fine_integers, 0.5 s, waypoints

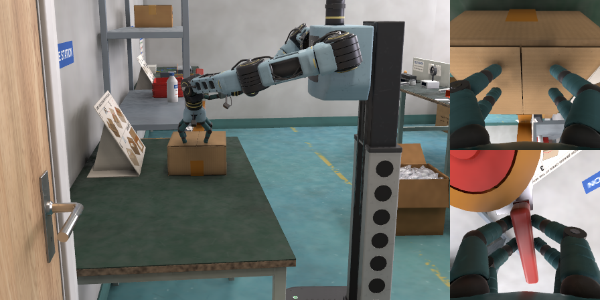R 517 -504 1018, 100 0 -1, 0 83 56, 15, tips 17 -18 131, 19 13 130, -19 18 131, -19 -13 130. L 519 -166 886, 0 -37 -93, 100 0 0, 61, tips 18 40 131, 19 -38 130, -19 -43 131, -19 43 131. Base. Camera 401 1767 1328, 0 -97 -25, -100 0 -1
51695,-50426,101779,4673,15254,4650,1487,1731,-1810,13118,1857,1297,12950,-1857,1772,13066,-1857,-1340,13015,51948,-16572,88591,20112,20184,-3814,6125,1846,3954,13073,1857,-3790,13041,-1857,-4276,13087,-1857,4286,13116,0,0,0

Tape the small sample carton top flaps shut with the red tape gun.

51820,-49672,103956,3747,15383,3823,0,1873,1432,11410,1757,-2266,10361,-1957,-2647,9859,-1957,2745,9723,51938,-16515,88234,20094,20174,-3915,6915,1865,4257,13134,1857,-4277,13070,-1857,-4261,13085,-1857,4271,13113,-1,-1,-2
